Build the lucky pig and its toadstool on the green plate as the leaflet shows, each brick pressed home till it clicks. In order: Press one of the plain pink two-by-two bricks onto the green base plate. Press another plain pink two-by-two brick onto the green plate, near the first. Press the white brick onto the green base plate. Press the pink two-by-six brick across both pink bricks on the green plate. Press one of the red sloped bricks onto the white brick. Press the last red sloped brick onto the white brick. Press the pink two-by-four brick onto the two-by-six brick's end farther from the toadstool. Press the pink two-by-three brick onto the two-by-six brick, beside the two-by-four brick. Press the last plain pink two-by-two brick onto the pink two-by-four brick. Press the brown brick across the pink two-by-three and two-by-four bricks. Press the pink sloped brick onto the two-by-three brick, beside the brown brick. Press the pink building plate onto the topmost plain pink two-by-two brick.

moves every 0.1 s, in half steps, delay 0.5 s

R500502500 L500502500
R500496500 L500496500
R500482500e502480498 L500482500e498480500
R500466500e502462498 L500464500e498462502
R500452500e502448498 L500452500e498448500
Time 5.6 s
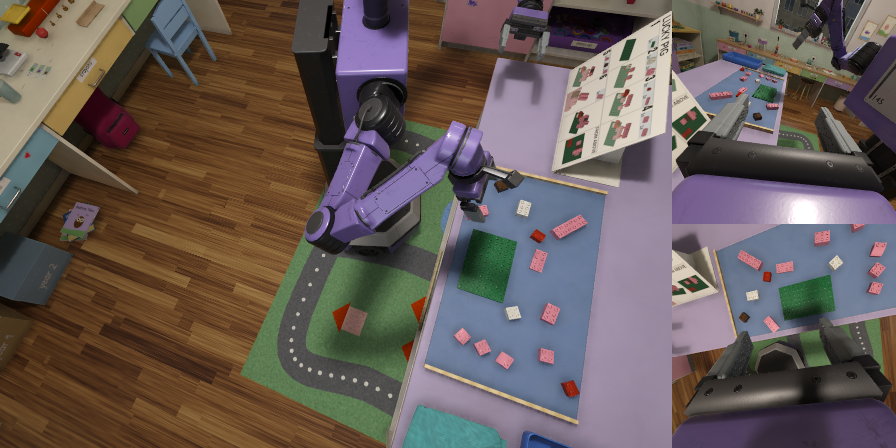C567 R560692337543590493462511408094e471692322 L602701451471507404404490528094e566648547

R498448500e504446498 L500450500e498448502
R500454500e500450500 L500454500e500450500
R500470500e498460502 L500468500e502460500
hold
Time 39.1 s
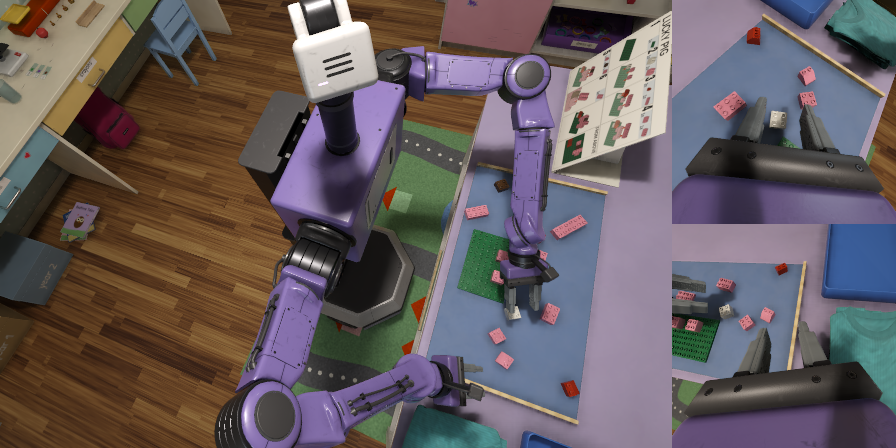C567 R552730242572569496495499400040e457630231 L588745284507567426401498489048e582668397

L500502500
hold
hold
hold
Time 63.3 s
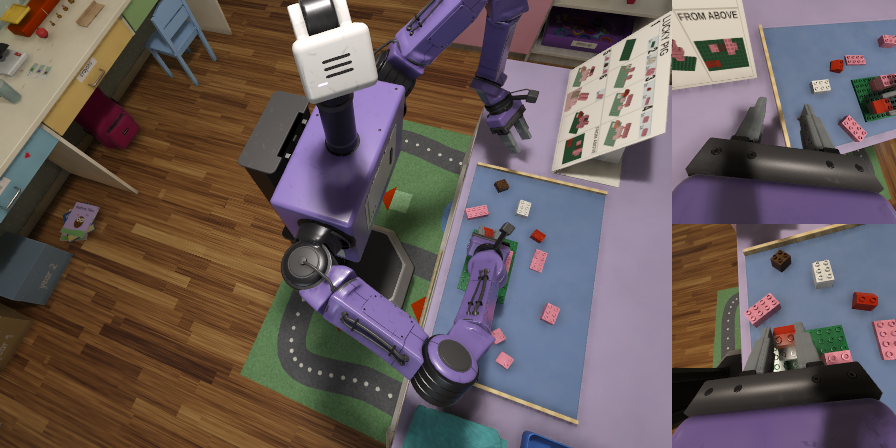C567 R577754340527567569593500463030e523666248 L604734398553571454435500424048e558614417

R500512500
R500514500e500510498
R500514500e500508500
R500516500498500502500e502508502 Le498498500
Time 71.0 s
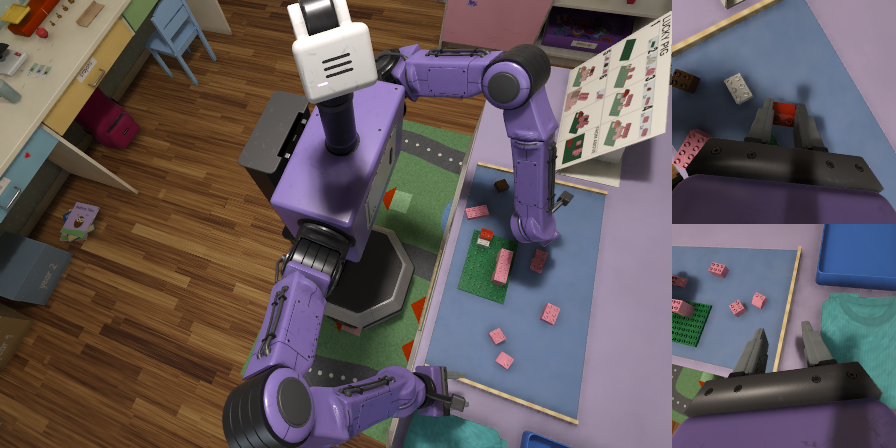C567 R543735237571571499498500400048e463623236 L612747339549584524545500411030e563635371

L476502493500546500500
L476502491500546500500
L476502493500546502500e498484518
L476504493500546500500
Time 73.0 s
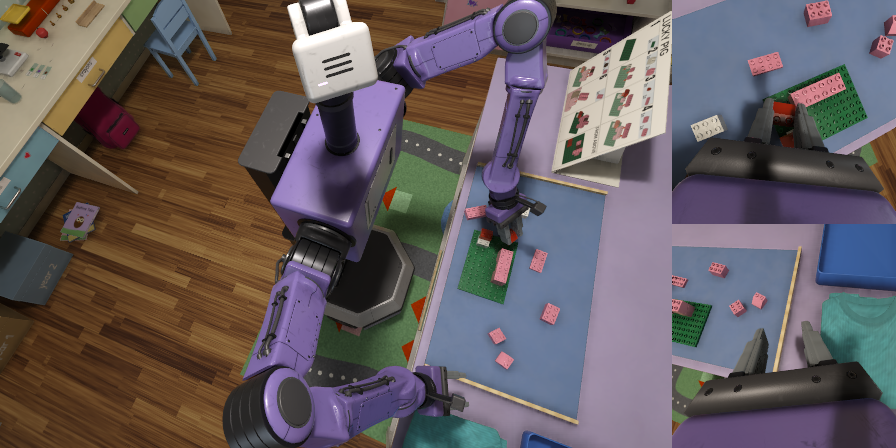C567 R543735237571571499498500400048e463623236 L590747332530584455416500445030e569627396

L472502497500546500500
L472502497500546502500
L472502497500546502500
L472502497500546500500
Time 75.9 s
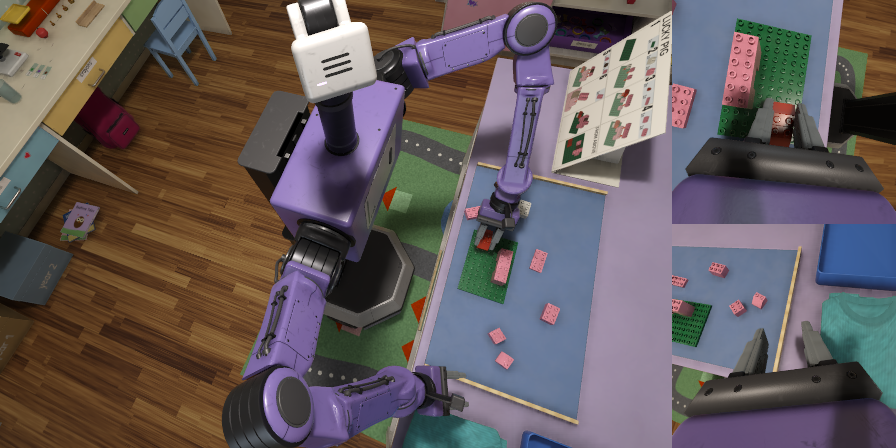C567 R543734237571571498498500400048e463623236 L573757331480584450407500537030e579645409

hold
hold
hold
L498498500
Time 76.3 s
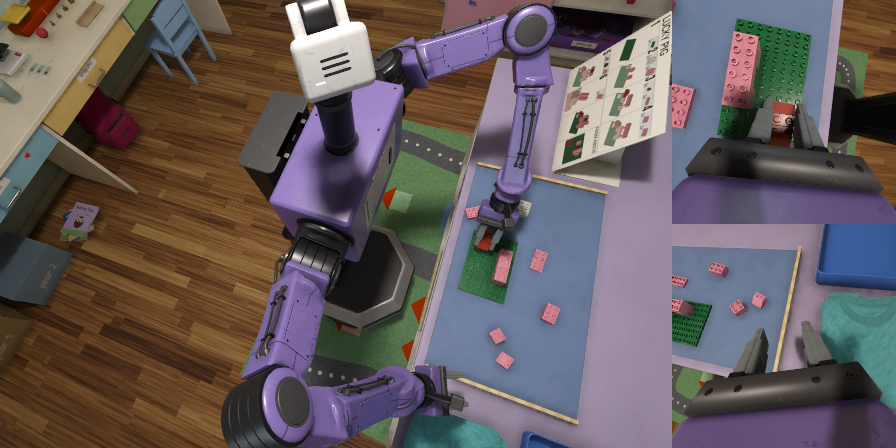C567 R543734237571571498498500400048e463623236 L573757331480584450407500537030e579645410

L500480500
L500462504500498500500
L502450518496490502500
L501452534492478504510
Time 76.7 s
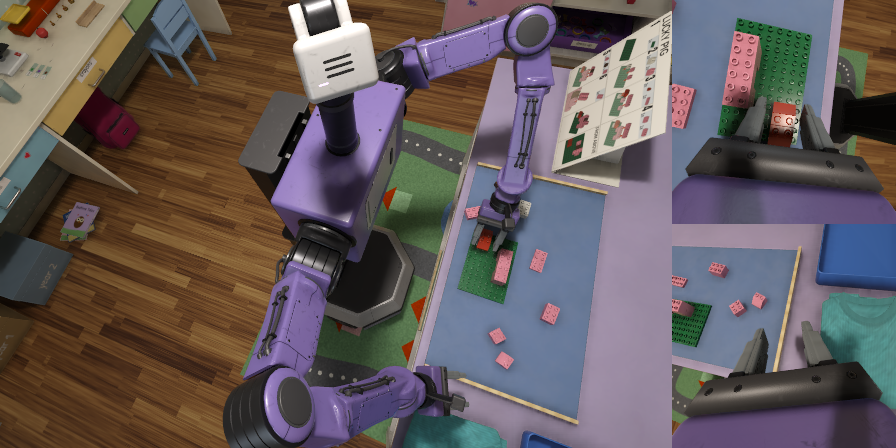C567 R543735237571571499498500400048e463623236 L574757331480584450407500537048e579645410

L503466548488470504500
L503484556486466504511
L503496560484466504500
L503502560484466502511
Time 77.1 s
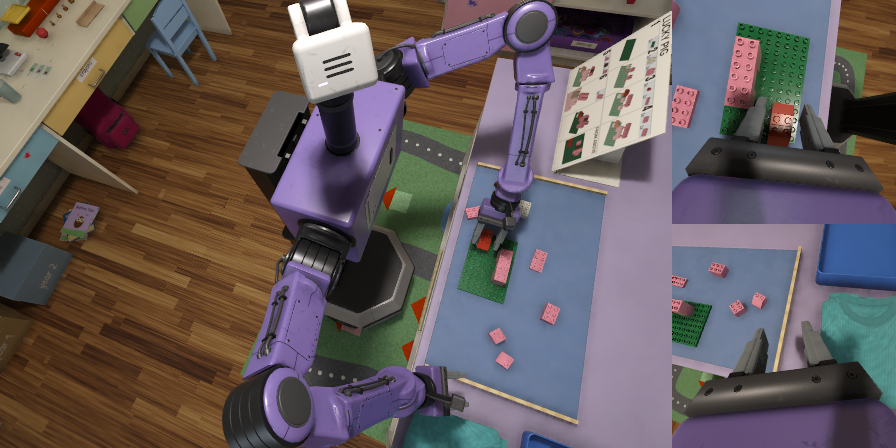C567 R543734237571571499498500400048e463623236 L574753331480584450407500537048e578642410

L503504558486466502500
L501510558486464500500
L501526556486464500500
L501544552488468500500
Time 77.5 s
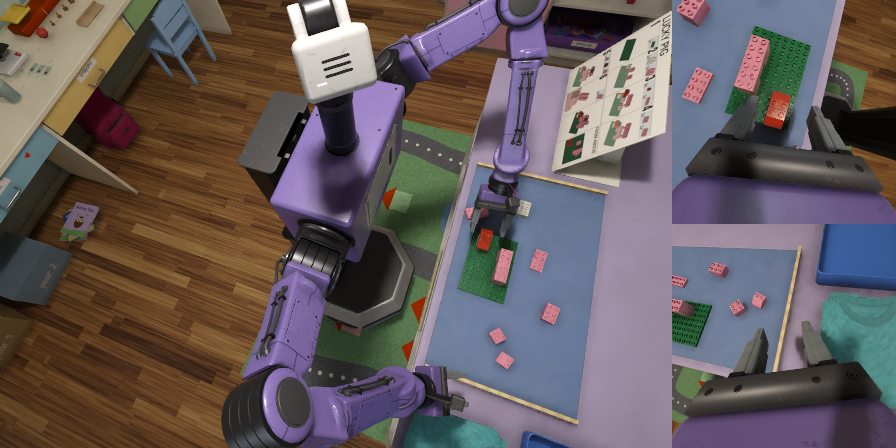C567 R543734237571571499498500400048e463623236 L574746339488580442402500521069e574638424

L501554538492478500500
L501550522496488500500
L502534508
hold
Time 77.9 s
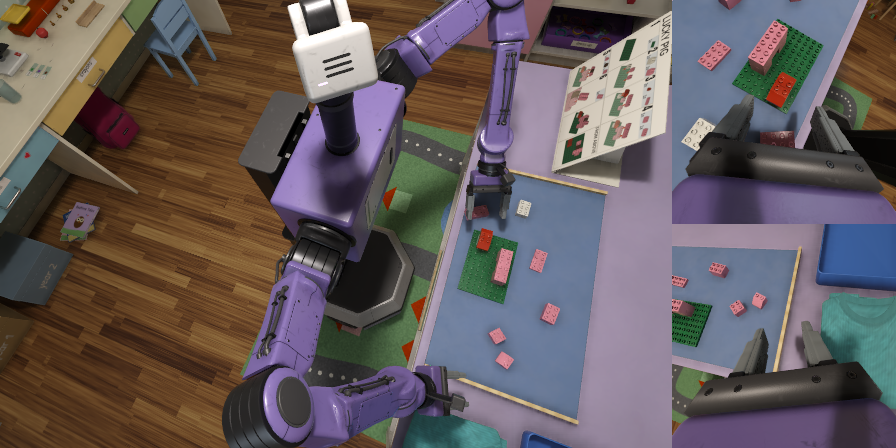C567 R543734237571571499498500400048e463623236 L574746350501574433400500499080e569644442

hold
hold
hold
L498520498
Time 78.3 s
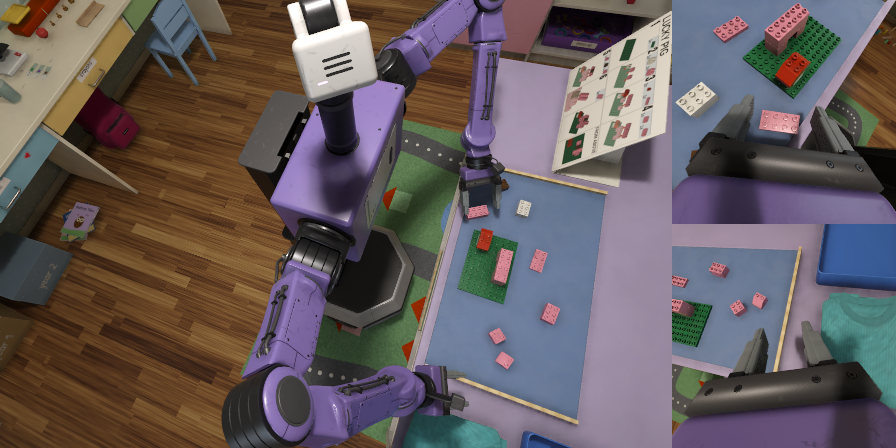C567 R543734238571571498498500400048e463623236 L575754357512570429401500484080e565656454

L498536498
L498540498
L500530500
L500518500
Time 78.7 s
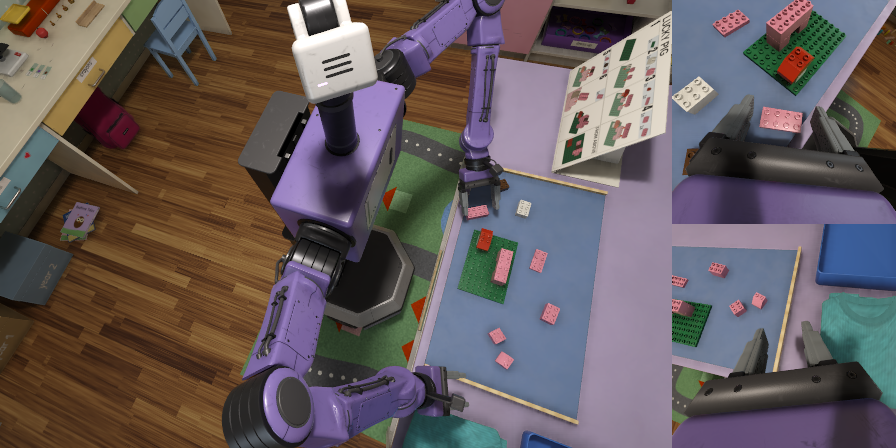C567 R543734237571571499498500400048e463623236 L575756357512570429401500483080e565658454

hold
hold
L500502500500500500460
L500502500500500500460
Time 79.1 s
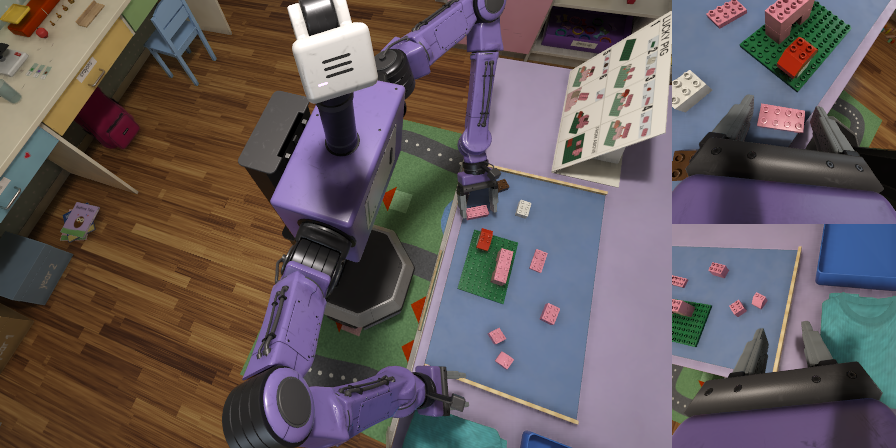C567 R543734237571571499498500400048e463623236 L574761357512570429401500483080e566662454

L500502500500500500460
L500502500500500500490
L500498500500500500490
L500480500500500500490
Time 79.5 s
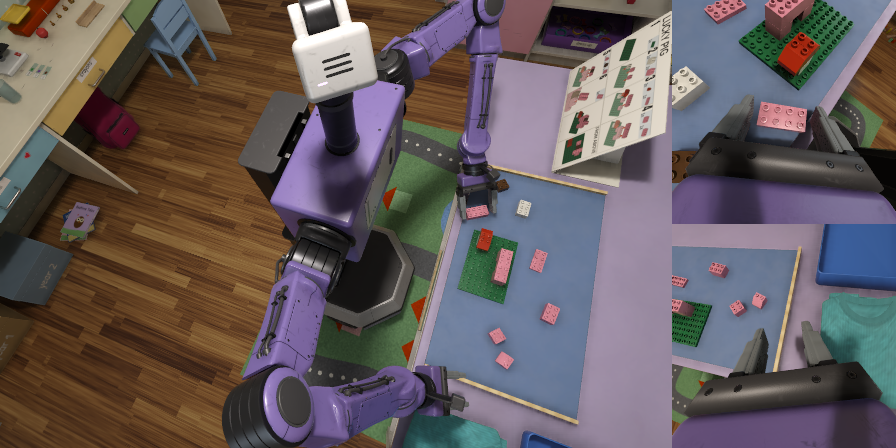C567 R543734237571571499498500400048e463623236 L574763357512570429401500483080e566664454

L500454498
L506424486500494500500e496420488
L515408472500488500500e501402470
L529416451500478500500e517408440
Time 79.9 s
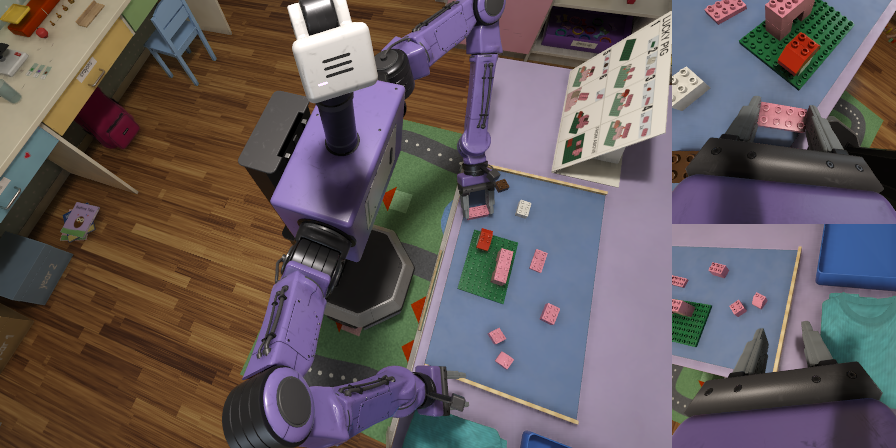C567 R543734237571571499498500400048e463623236 L575763357512570429401500483062e566664454

L538440431500468500500e534428415
L532468421500462500500e544456395
L518488420500458500500e547478387
L500498430498458500500e541492387
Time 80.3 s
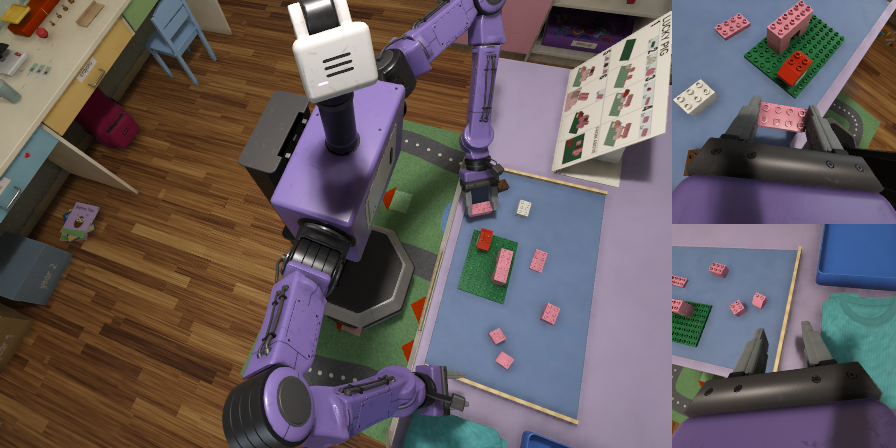C567 R543734238571571498498500400048e463623236 L575755357513570429402500482062e565657454

L489500436498456498500e535500387
L489502440500456498500
L497502438500458500500
L506504434500458500500
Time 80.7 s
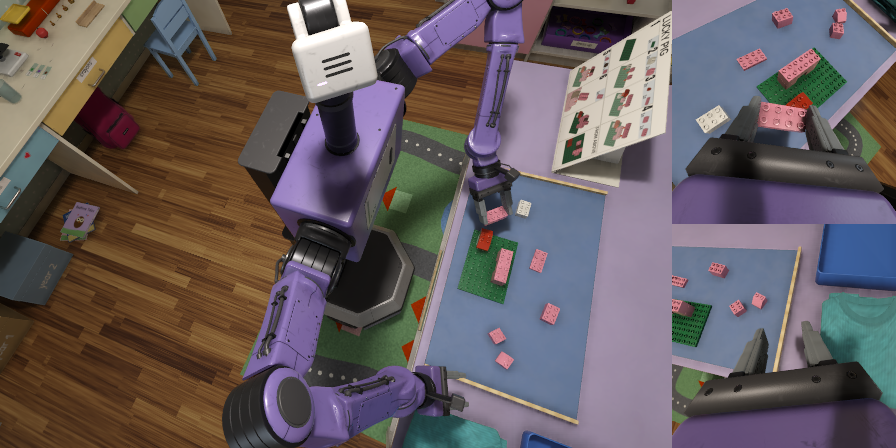C567 R543734237571571498498500400048e463623236 L581742344527570434407500462062e570643440

L510504430500458500500
L510502428500458500500
L512502428500458500500
L512508430500458500500
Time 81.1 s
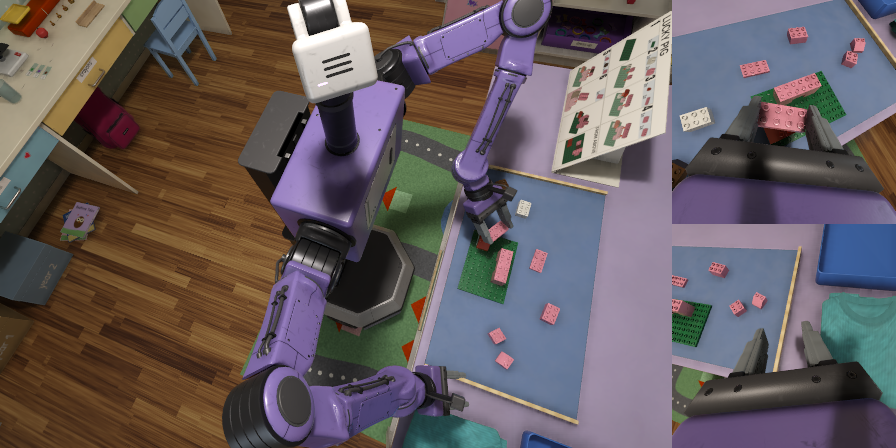C567 R543734237571571498498500400048e463623236 L580742332545570444421500438062e577643419

L510514432500460500500
L507524448498468500500
L503530466498480500500
L502532484
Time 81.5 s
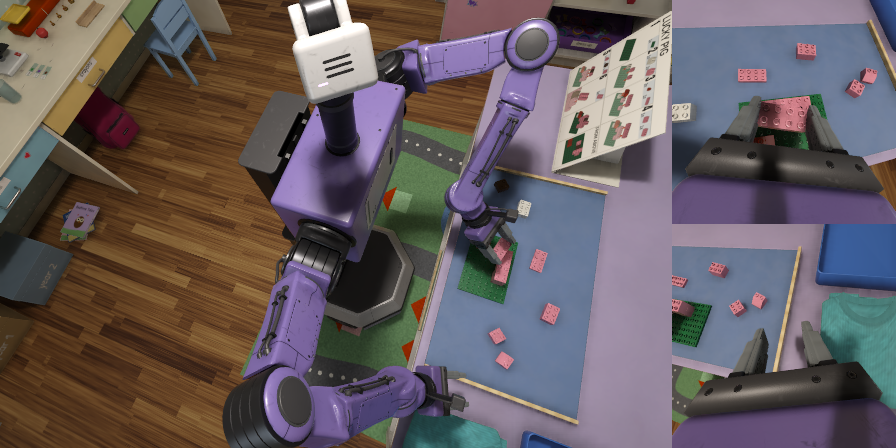C567 R543734237571571498498500400048e463623236 L582742321556570456438500422062e578645398

L502526496500498500500
L502516502
hold
L498504500
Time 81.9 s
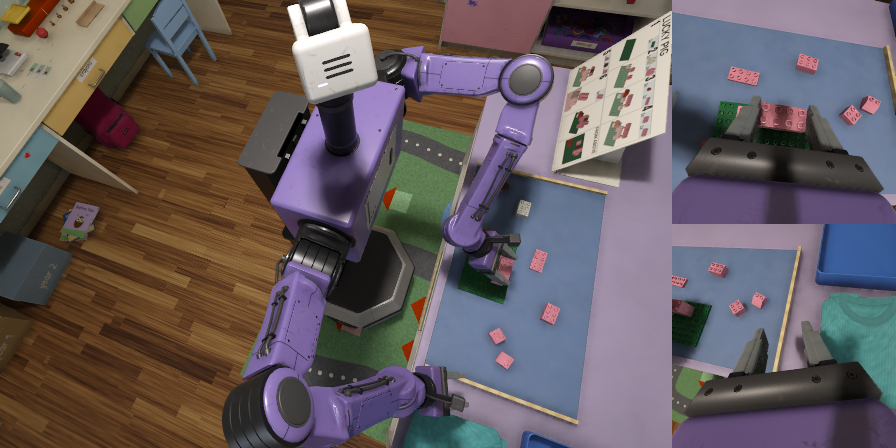C567 R543735237571571498498500400048e463623236 L583745308566570472461500408062e575651381

hold
hold
L502502500
L504504500500498500500
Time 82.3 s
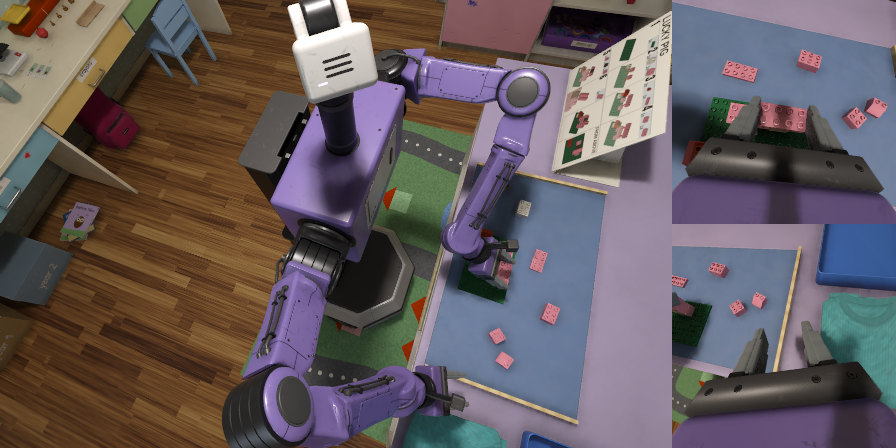C567 R543734237571571498498500400048e463623236 L584749307567570473463500407062e574655378

L504506500
L502508500
L500510500
L500512502
L500514502
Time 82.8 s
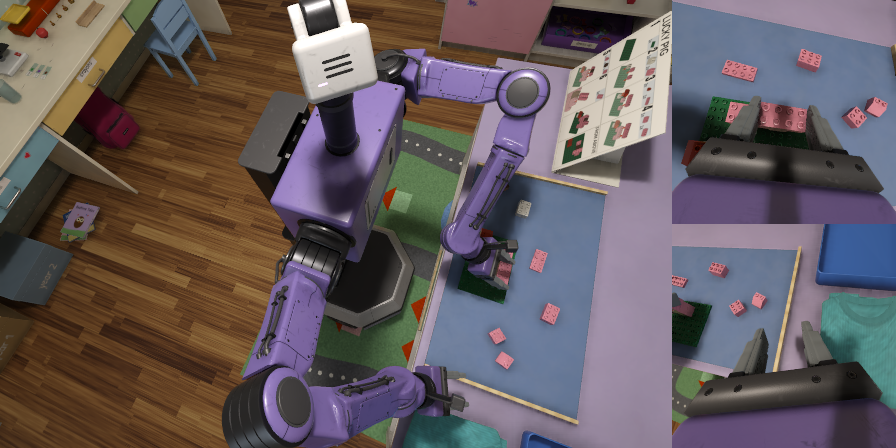C567 R543734237571571499498500400048e463623236 L584749307567570473463500407062e574655378

L500516502
L500522502502500504500
L500528502
L500532502
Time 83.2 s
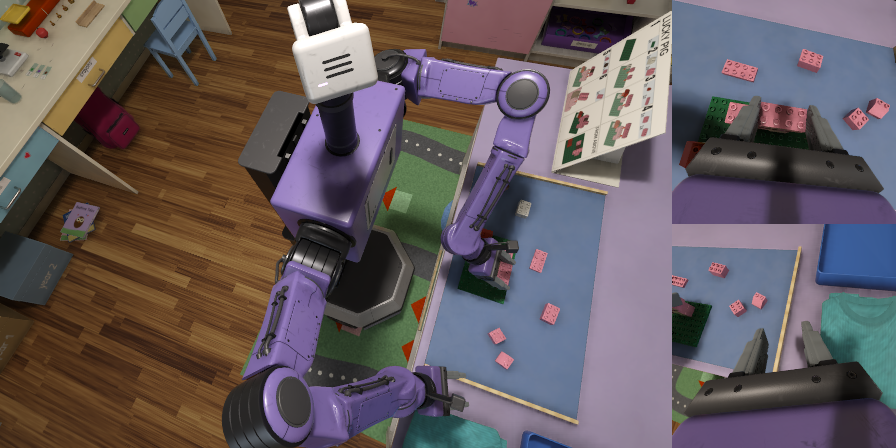C567 R543734237571571499498500400048e463623236 L584750307567570474464500407062e574656377

L500538502502500508500
hold
hold
hold
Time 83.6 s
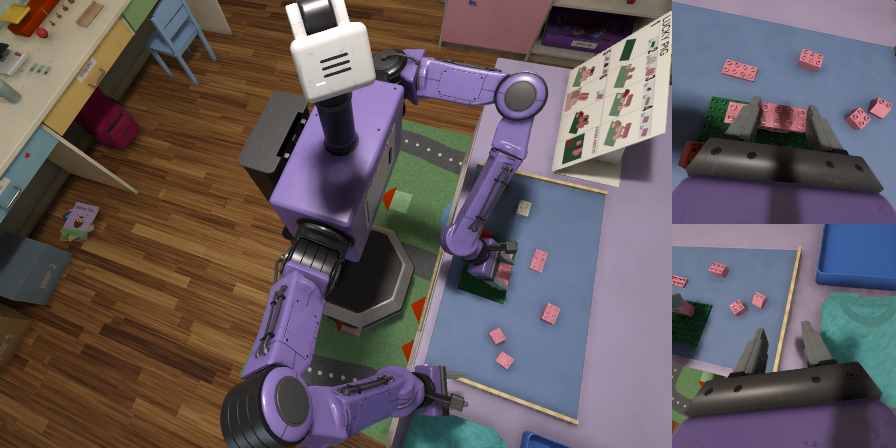C567 R543734238571570498498500400048e463623236 L584750307568569474464501407062e574657376

L500522502500500506500
L500506502500500504500e500488504
L500498502498500502500
L500494502
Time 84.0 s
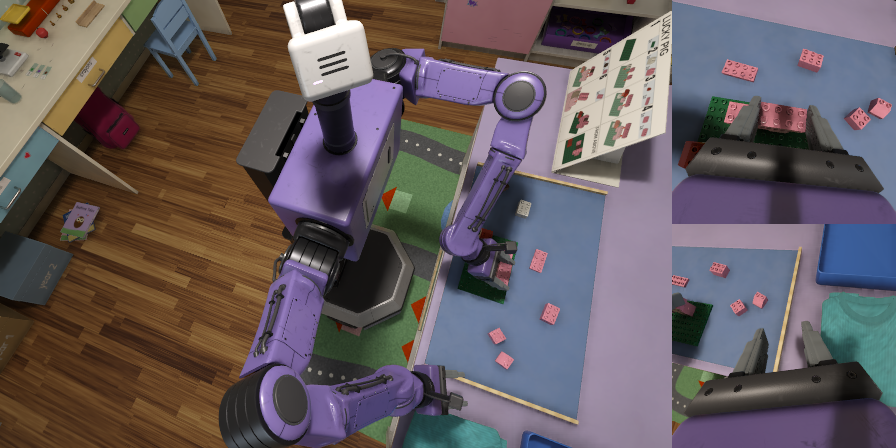C567 R542734238571570498498499400048e463623236 L584750307568569474464501407062e574657376

L500492502
L500494502500500500500
L500500500
hold
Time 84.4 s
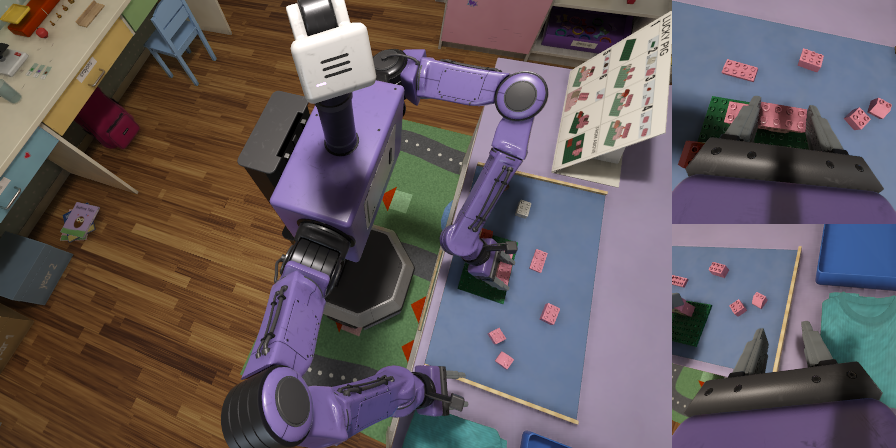C567 R543735237571571499498500400048e463623236 L584750307567570474464501407062e574656376

hold
L500506500
L498508500
L500512500
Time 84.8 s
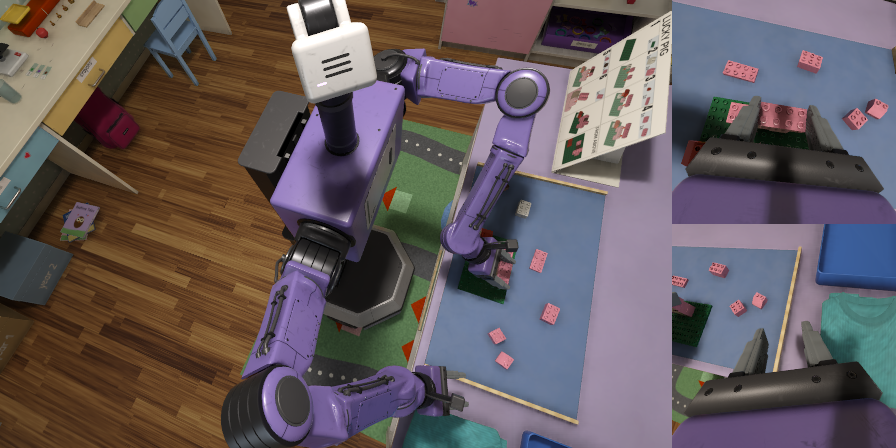C567 R543734237571571498498500400048e463623236 L584749307567569474464500407062e574655377

L500512500
L502514500500500502500
L500518502
L500522502502500504500
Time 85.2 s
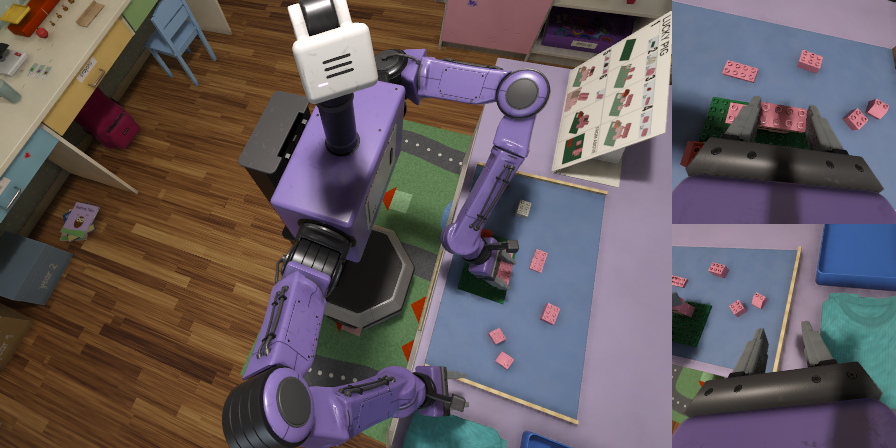C567 R543734237571571499498500400048e463623236 L584749307567570474464500407062e574655377

L500528502
L500532502500500506500
L502530500500502506500
L502530500
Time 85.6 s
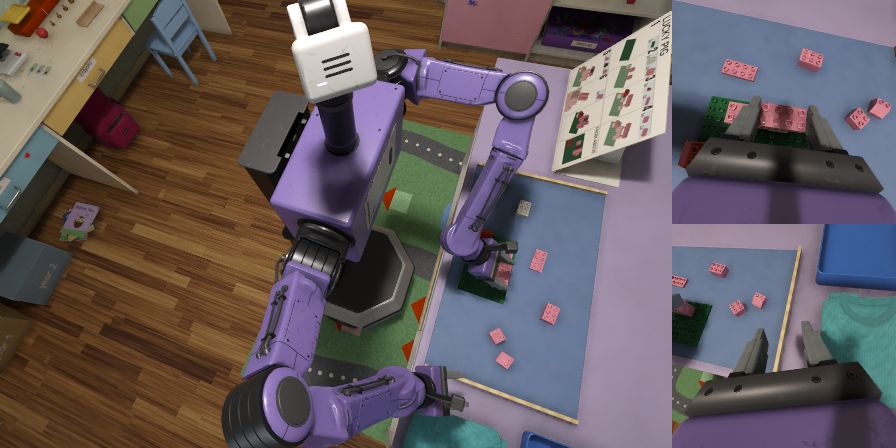C567 R543734237571571499498500400048e463623236 L584750307567570474464500407062e574656376

hold
hold
L502530500502500506500
hold
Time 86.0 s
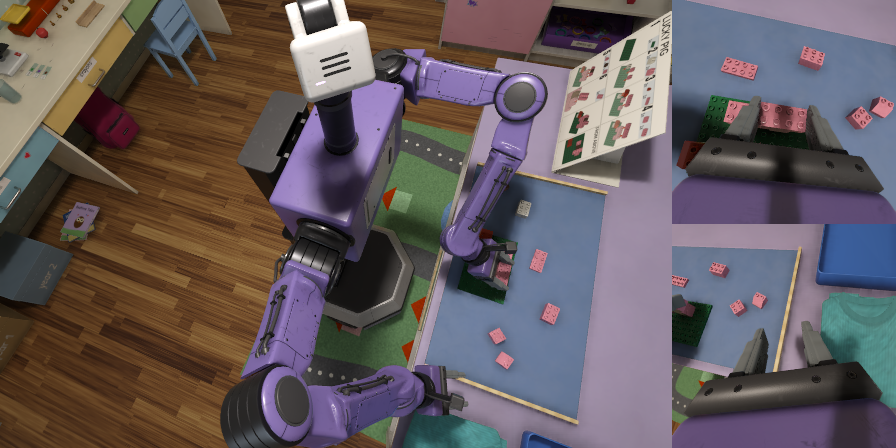C567 R543734238571570498498500400048e463623236 L584751307567570474464500407062e574657376

R508502500 L502528500
R522490509502492500500 L502516500502500504500
R540478521502484500500 L500504500500500502510
R569474540500472500500 L500502500500500500500
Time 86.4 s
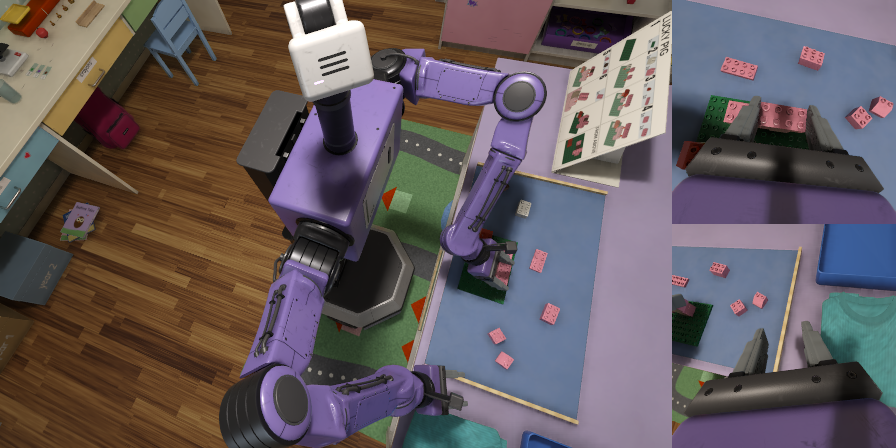C567 R543734238571570498498499400048e463623236 L584751307567570474464500407062e574657376

R589482558500464500500
R600492570500458498500
R604498574500454498500 L500498502
R604500572500454498500e547584455 L500478500
R604502570502454498500e555590461 L500452502
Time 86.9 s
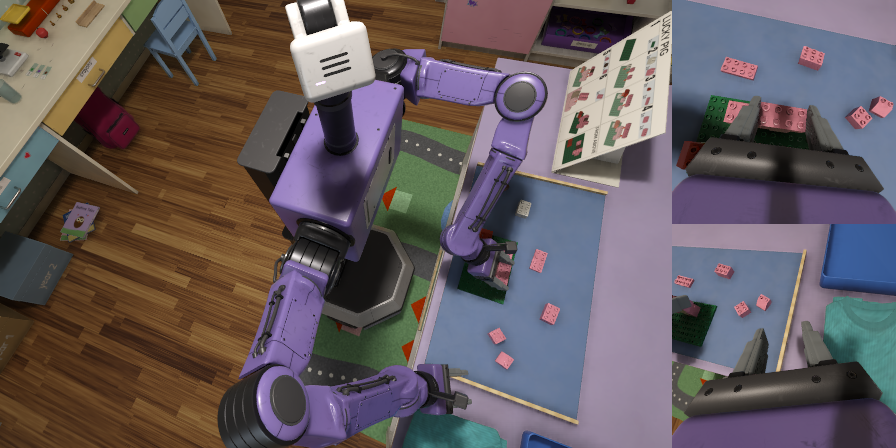C567 R546732239571570502502500400048e461624236 L584752307567570474463500407072e574657376

R604502572502454498500e565592469 L504420512500502500500
R604500572502454498500 L505402530500504500500
R604500570500454496500 L515410562500506500500
R604502572502454496500 L522434591500508500500
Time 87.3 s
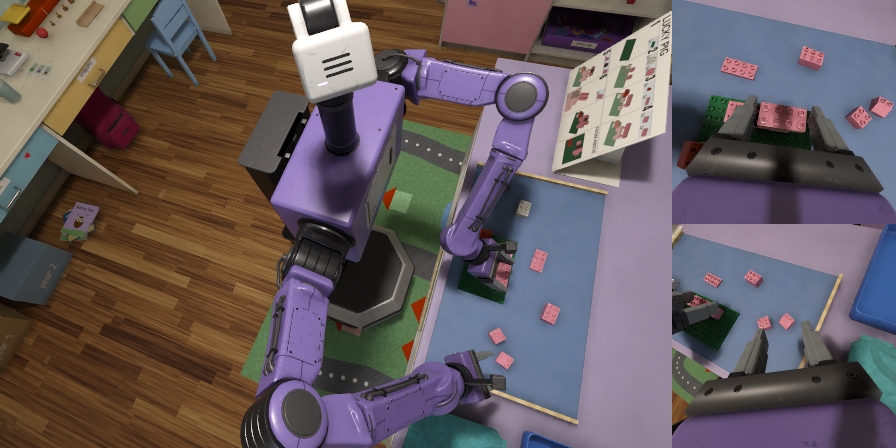C567 R563730251569570519527500404048e467632230 L584751307567570474464500407072e574656376

R604508574502454498500 L527466613500512500500
R602516574502456498500 L529486621500512500500
R593544566502460498500 L531500623500512502500e493480644
R577574556502468498500 L537502619500512502500
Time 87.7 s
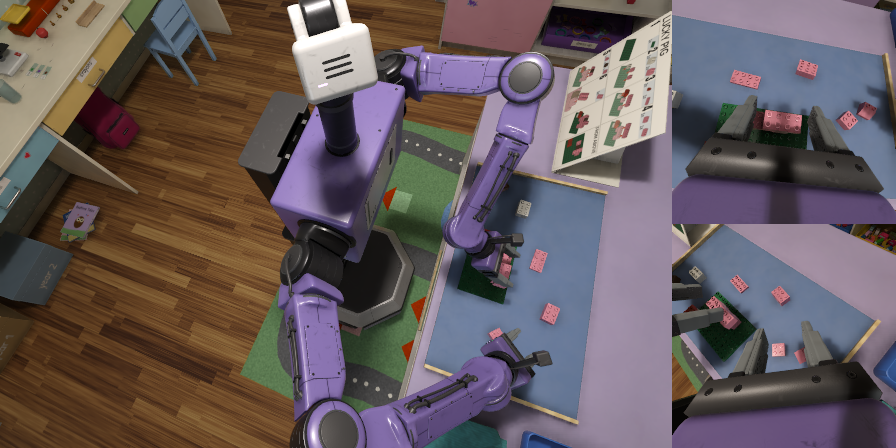C567 R582730264560570538553500415048e480647225 L584738309566570473462500407072e575647383

R553606539502478498500e573596556 L551504611502514500500
R533618525502486498500 L564504603502514500500
R516606512 L566504606502512500500
R508578506500496498500 L560502609500512500500e431516636
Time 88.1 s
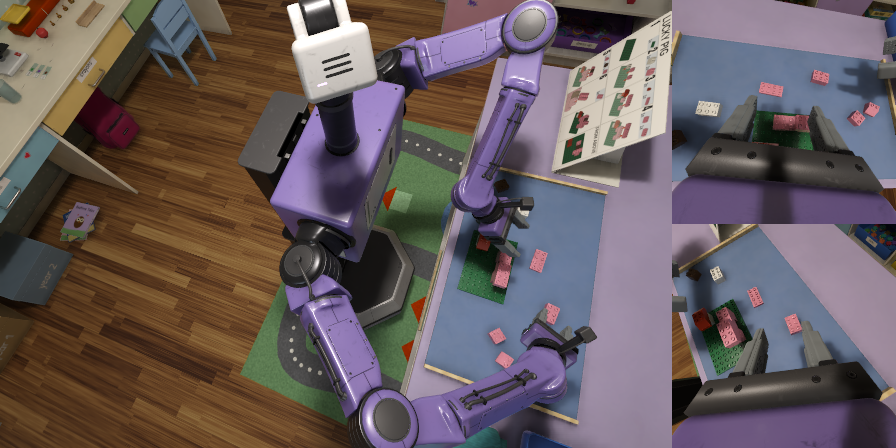C567 R599730275549570552573500432048e500658229 L588729324565570469457500410072e576639405

R502544502 L545502617500510500500
L533502621500510500500
R498506500 L519502622500510500500e398500594
L509502616500510500500e409454546
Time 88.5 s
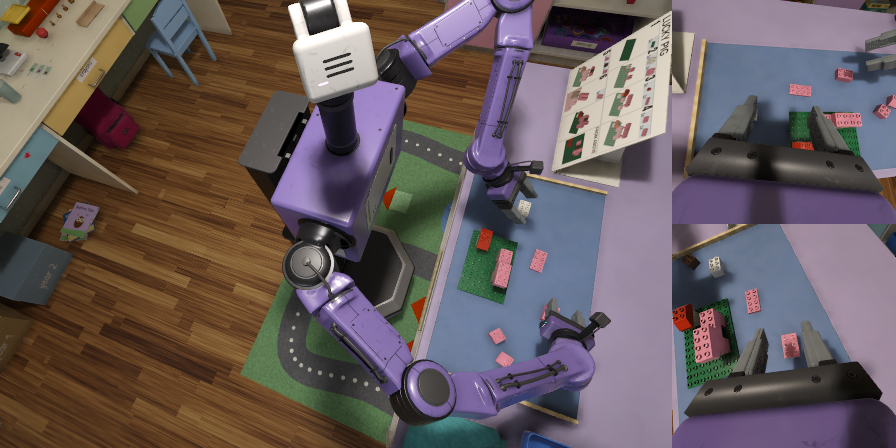C567 R612746284538569562585501448048e515675240 L598729348561570464449500414072e571639433

L500504600500508500500e440414493
L494508582502506500500e469400457
L488512568504504502500e485408444
L485514562504504502500e491428448
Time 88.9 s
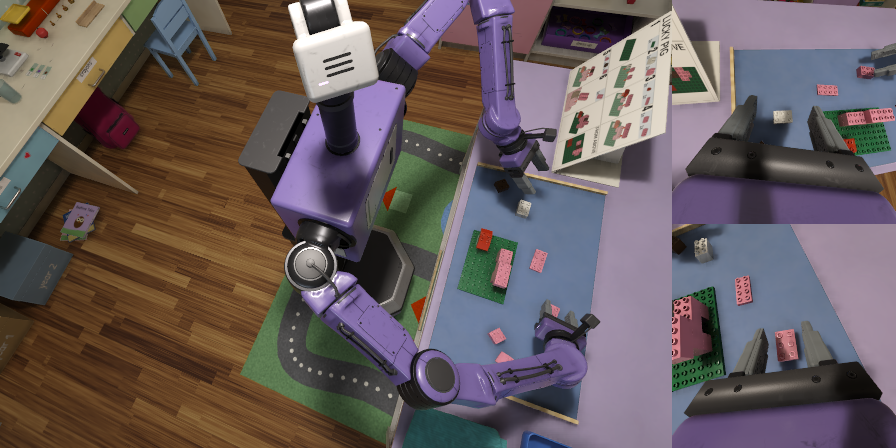C567 R613756285537568563586500450048e518681244 L607729369558570459442500418072e557642457

L483520552502504502500e495460470
L481528538500504500500e498490494
L488526522
L494516510500502500500
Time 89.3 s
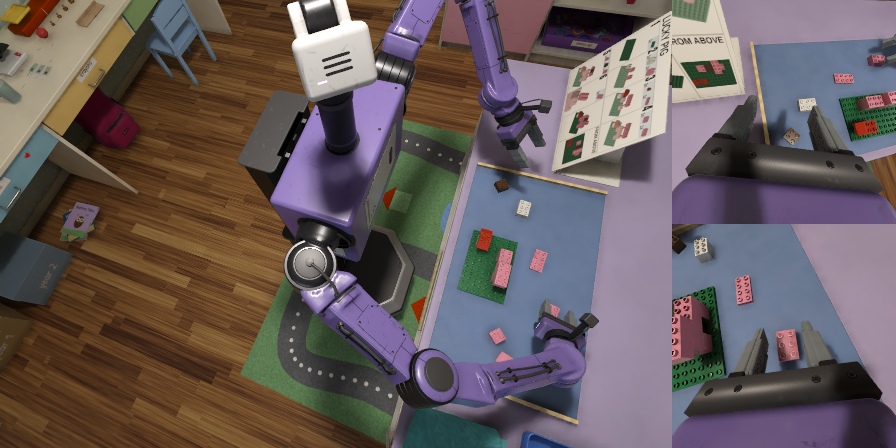C567 R613756285537568563586500449048e518681244 L608729386556569455438499422072e544632461

hold
hold
hold
R500522500
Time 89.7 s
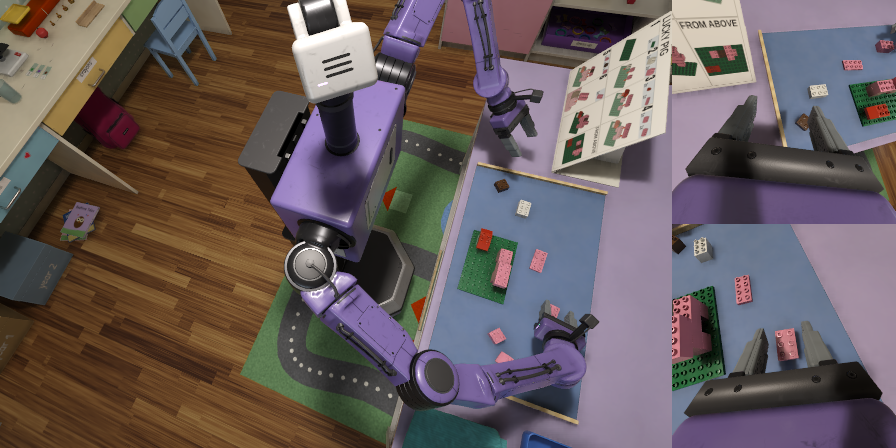C567 R613756285537568563586500449048e518681244 L605732396554571454435500424072e543624456

R500538502
R498544502
R500532500
R500518498
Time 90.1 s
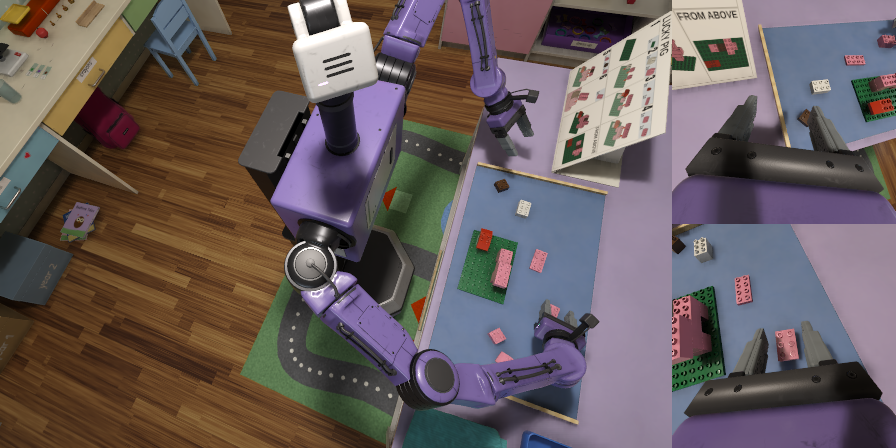C567 R613756285537568563586500449048e518681244 L604735398553571453434500424072e543626457

hold
R500504500
R500504500500500500460 L500502500
R500504500500500500460
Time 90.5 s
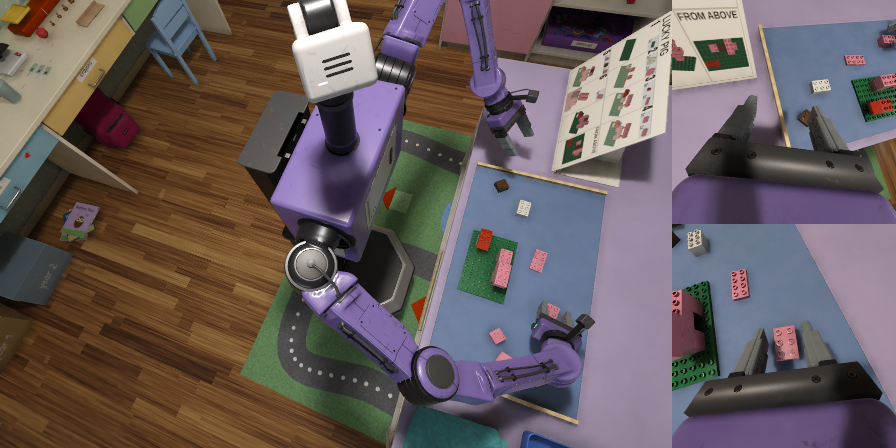C567 R613761285537568563586500449048e519684245 L604734398553571453434500424072e543626457

R500502500500500500460
hold
R500498500
R500478500
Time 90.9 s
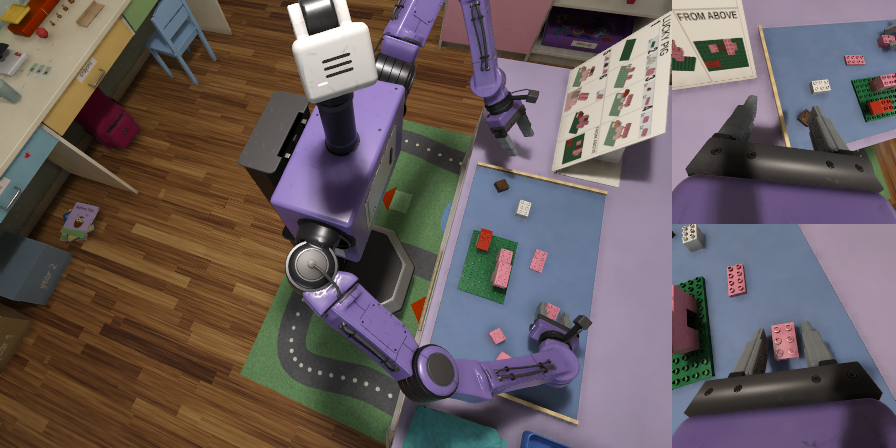C567 R613763285537568563586500449048e519686246 L604734398553571454434500424072e543626457

R498450502
R494418510e485444468
R485400524500496500500
R469402547500494500500
R454420569500490502500
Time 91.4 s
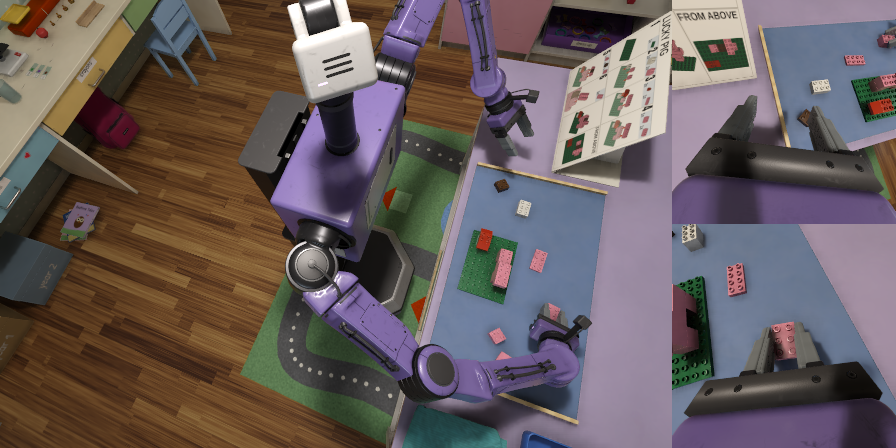C567 R613763285537568563586500449030e519686246 L604734398553571453434500424072e543626457

R442450589502488502500
R436476601502488500500
R432494606502488500500e496472498
R432504606500486500500e508478508
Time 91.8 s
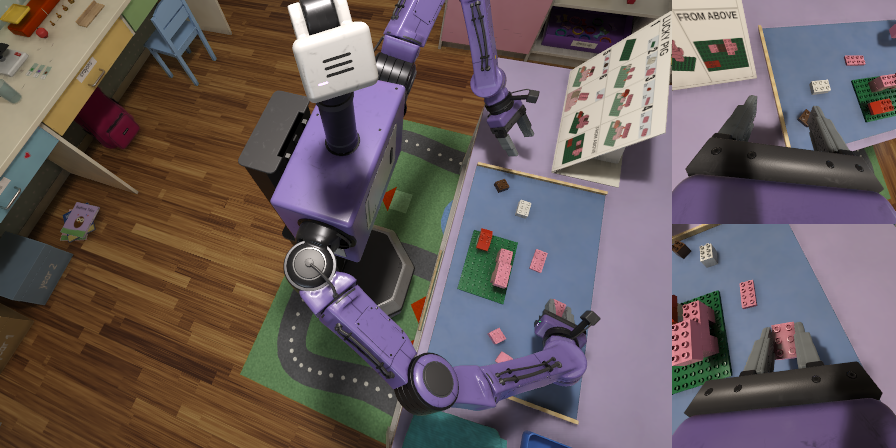C567 R612750287537568563586499449030e516677241 L604734398553571453434500425072e543626457

R432520602500486502500e516490514
R438534595500488500500
R457544565500492500500
R479548532
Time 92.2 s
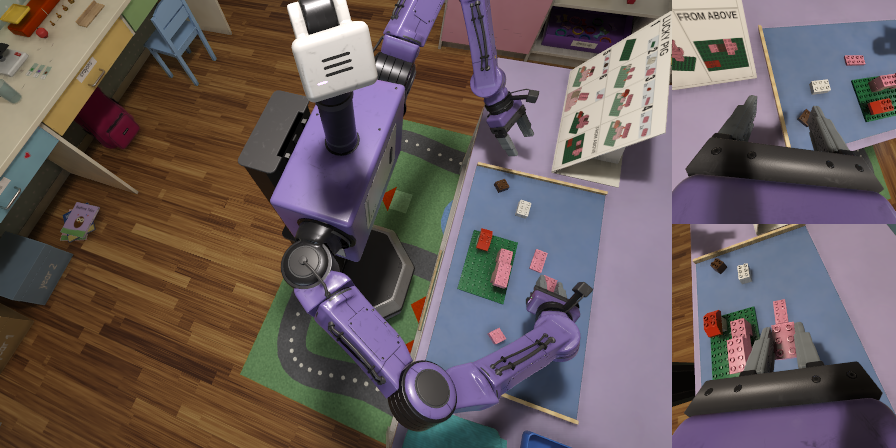C567 R603739301533568565589500455030e514666238 L604734398553571453434500424072e544626457

R496540508
R500532500
hold
hold
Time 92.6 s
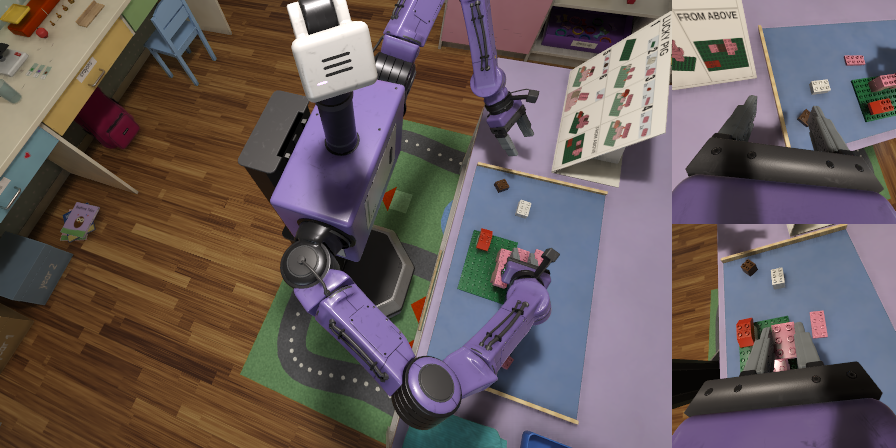C567 R592740318528568567592500461030e516663240 L604734398553571454434500424072e544625457

R500504500
hold
hold
R498502494
